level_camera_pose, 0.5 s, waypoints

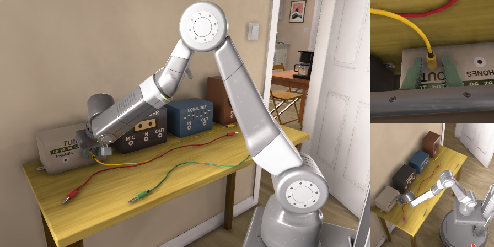R -311 397 830, -36 81 46, -78 0 -62, 30. Camera 446, 0 33 94, 100 -1 0
R422599458464581546422500438030

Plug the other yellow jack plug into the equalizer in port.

R425595458465581546421500439071
